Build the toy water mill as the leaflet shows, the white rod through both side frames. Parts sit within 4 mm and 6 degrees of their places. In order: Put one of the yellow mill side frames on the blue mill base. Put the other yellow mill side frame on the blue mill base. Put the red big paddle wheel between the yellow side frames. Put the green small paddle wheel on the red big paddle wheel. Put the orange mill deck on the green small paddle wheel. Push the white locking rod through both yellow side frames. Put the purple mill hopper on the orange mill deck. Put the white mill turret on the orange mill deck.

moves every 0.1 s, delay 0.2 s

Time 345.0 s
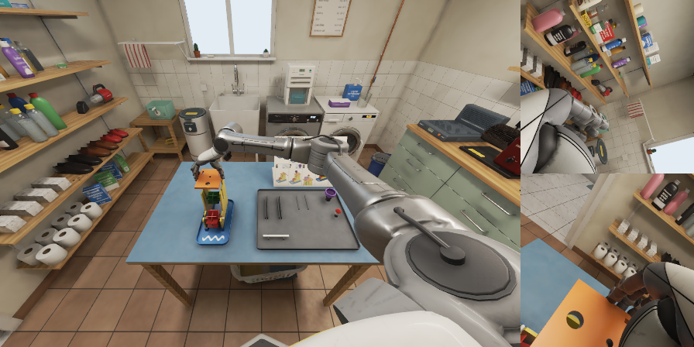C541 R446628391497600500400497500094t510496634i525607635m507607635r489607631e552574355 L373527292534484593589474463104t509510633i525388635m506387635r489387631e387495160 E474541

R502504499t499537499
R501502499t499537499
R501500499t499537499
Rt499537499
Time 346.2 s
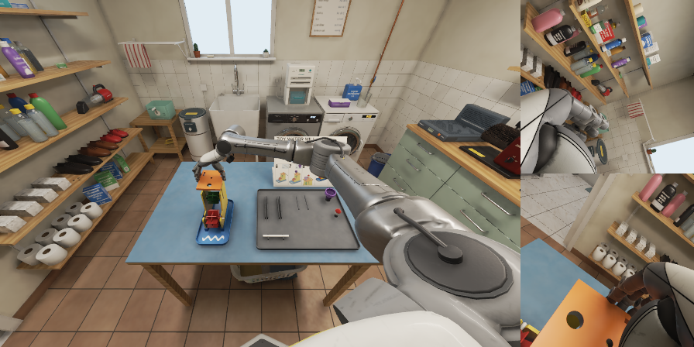C541 R447630391496600500400496500094t510496634i525607635m507607635r489607631e554576354 L373527292534484593589474463104t509510633i525388635m506387635r489387631e387495160 E474541

Rt499537499
R502501499t499537499
R502503499t499537499
R501504499t499537499
R501504499t499537499
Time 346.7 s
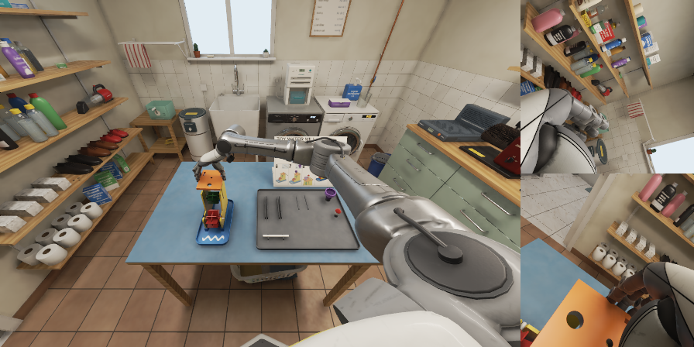C541 R448630391495600500400495500094t510496634i525607635m507607635r489607631e554576354 L373527292534484593589474463104t509510633i525388635m506387635r489387631e387495160 E474541

R501503499t499537499
R501502499t499537499
R501501499t499537499
Rt498537499
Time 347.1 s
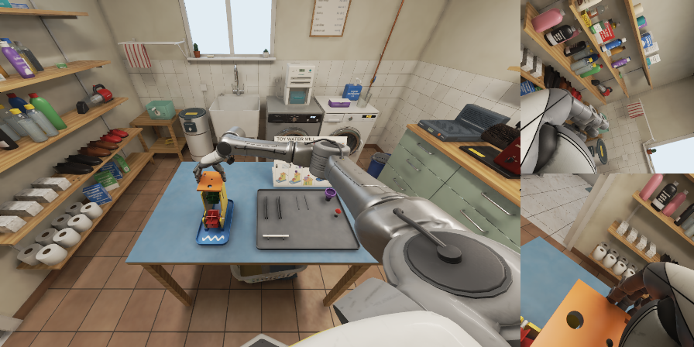C541 R447632391495600500400495500094t510496634i525607635m507607635r489607631e553577354 L373527292534484593589474463104t509510633i525388635m506387635r489387631e387495160 E474541

R501500499t498537499
R501501499t498537499
R502503499t498537499
R502503499t498537499
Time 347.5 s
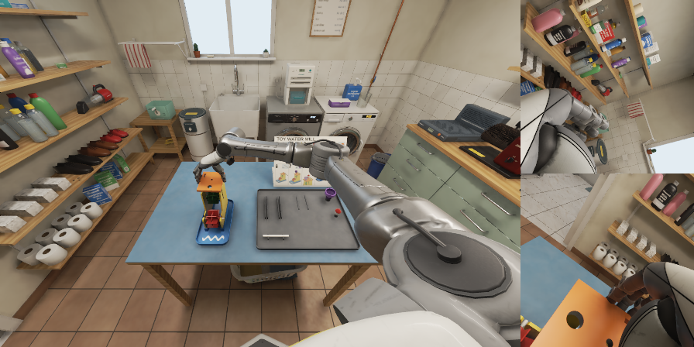C541 R447632391496600500400496500094t510496634i525606635m507607635r489607631e553577354 L373527292534484593589474463104t509510633i525388635m506387635r489387631e387495160 E474541

Rt498537499
Rt498537499
Rt498537499
Rt498537499
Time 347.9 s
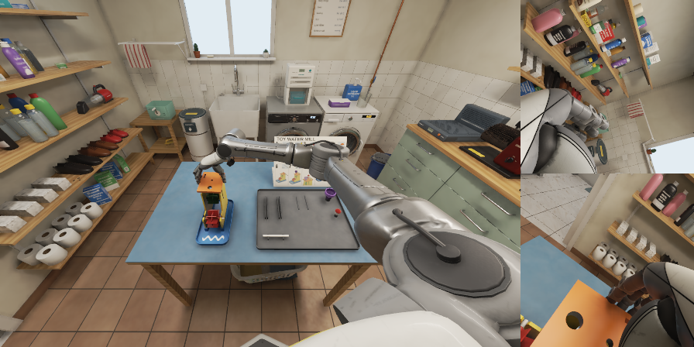C541 R447633391495600500400495500094t510496634i525606636m507607635r489607631e553578354 L373527292534484593589474463104t509510633i525388635m506387635r489387631e386495160 E474541

Rt498537499
R500501499t498537499
R498501500t498537499
R497501500t498537499
R497500499t498537500
R498501499t498537500
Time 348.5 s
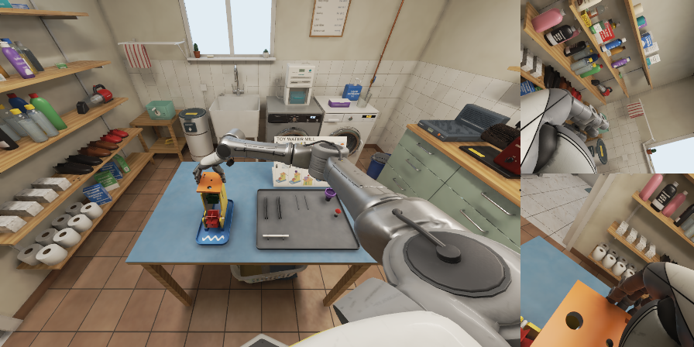C541 R446633391495600500400495500094t510496633i525606636m507607635r489607631e552578354 L373527292534484593589474463104t509510633i525388635m506387635r489387631e386495160 E474541

Rt498537499
R500501499500500500500t498538499i499481502
R500501499t498538499
Rt498538500
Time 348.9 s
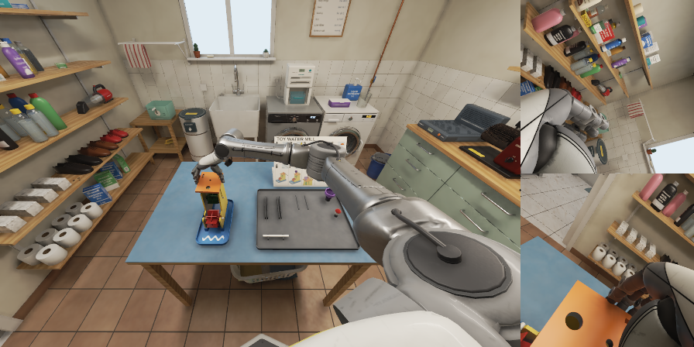C541 R445633391495600500400495500094t510496633i525606636m507607635r489606631e551578354 L373527292534484593589474463104t509510633i525388635m506387635r489387631e386495160 E474541

R500499499t498538500
Rt498538499
R500499499t498538499r501493501
Rt498538499
Rt498538499
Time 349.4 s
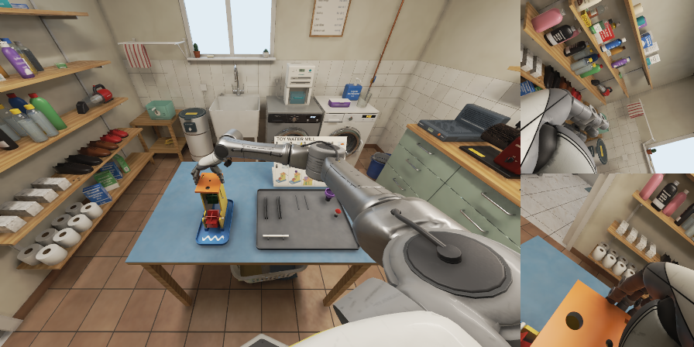C541 R445634391495600500400495500094t510496633i525606636m507606635r489606631e551579354 L373527292534484593589474463104t509510633i525388635m506387635r489387631e386495160 E474541

Rt498538499r500493501
R503503499499500499500t498538499
R505508499499500497500t498538499
R506511499499500496500t498538499
R507511500499500496500t498537499
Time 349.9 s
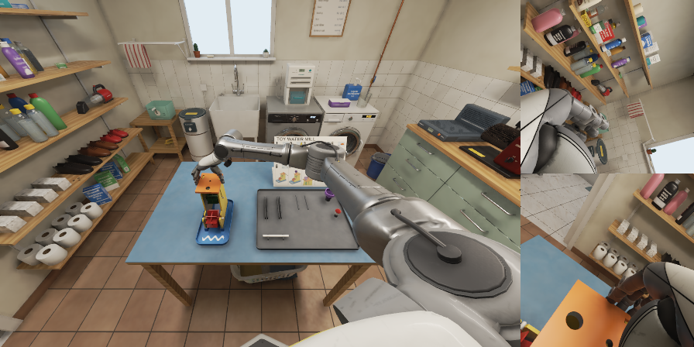C541 R445635391496600499400496500094t510496633i525606636m507607635r489607631e550579354 L373527292534484593589474463104t509510633i525388635m506387635r489387631e386495160 E474541

R506509500t498537499
R504506499t498537499
R502503499t498537500
Rt498537500
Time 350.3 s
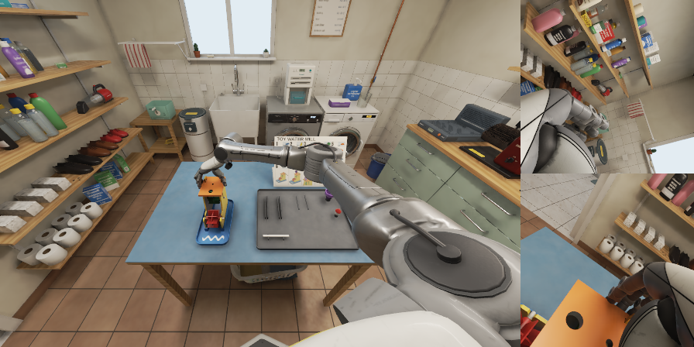C541 R447640391501600498400501500094t510496633i525606636m507607635r489607631e549580353 L373527292534484593589474463104t509510633i525388635m506387635r489387631e387495160 E474541

Rt498538500
Rt498538499
Rt498528501i499486502m500493501r500495501
Rt499509501i500495501m500497500r500498500
Rt500499500i500501500m499500500r500501500
Rm500501500
Rt500500501i500501500r500501500
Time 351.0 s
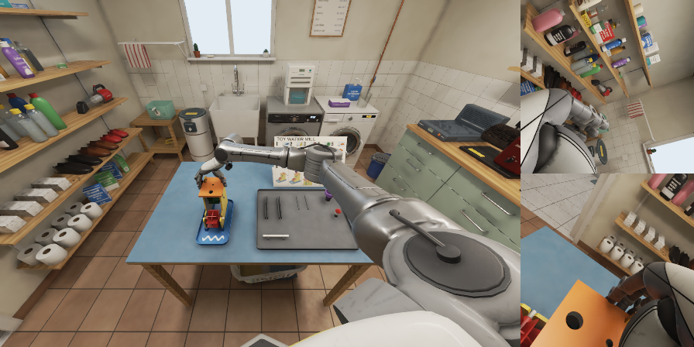C541 R447640391501600498400501500095t510495633i526606636m507607635r489607631e549580353 L373527292534484593589474463104t509510633i525388635m506387635r489387631e387495160 E474541

Ri500501500m500501500r500501500
Rt500499500i500503500m500503500r500503500
Rt500496499i500503500m500505500r500505500
Ri499502500
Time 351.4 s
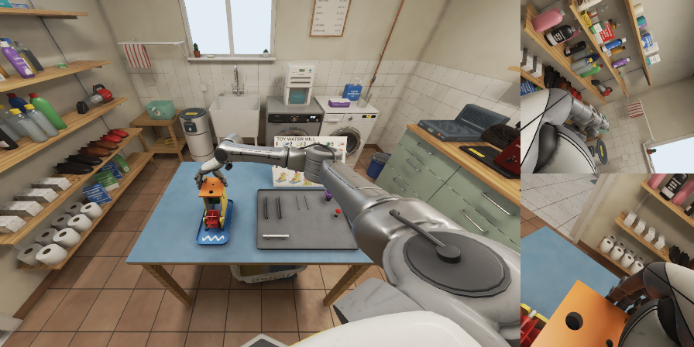C541 R447640391501600498400501500100t509492633i526608635m507608635r489608631e549580353 L373527292534484593589474463104t509510633i525388635m506387635r489387631e387495160 E474541

Rt500498500m500502500
hold
hold
Ri500502499r499500500
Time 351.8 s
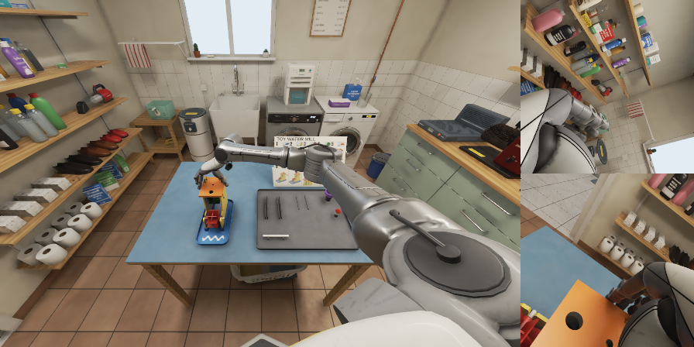C541 R447640391501600498400501500104t509489633i525611635m507613635r489613631e549580353 L373527292534484593589474463104t509510633i525388635m506387635r489387631e387495160 E474541

hold
hold
hold
Ri500505498
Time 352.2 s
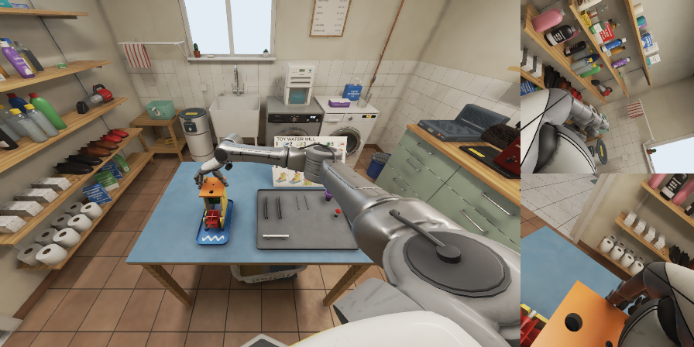C541 R447640391501600498400501500104t509489633i525609636m507613635r488613631e549580353 L373527292534484593589474463104t509510633i525388635m506387635r489387631e387495160 E474541

hold
Ri501506498
Ri501506498
Ri500504499
Ri500501499
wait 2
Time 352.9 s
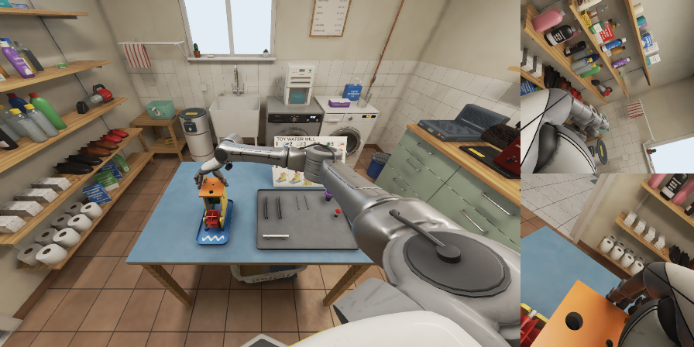C541 R447640391501600498400501500104t509490633i525613635m507613635r488613631e549580353 L373527292534484593589474463104t509510633i525388635m506387635r489387631e387495160 E474541

hold
R502489499i500500501
R502479499
R502470498
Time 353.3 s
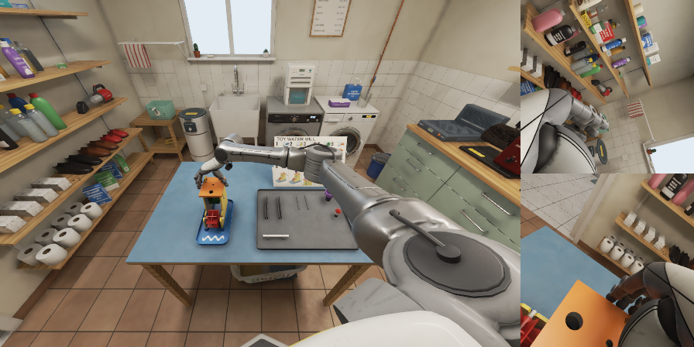C541 R447640391501600498400501500104t509490633i525612634m507613635r488613631e549580353 L373527292534484593589474463104t509510633i525388635m506387635r489387631e387495160 E474541

R505467495e506481505
R516472484
R530483472
R538494464
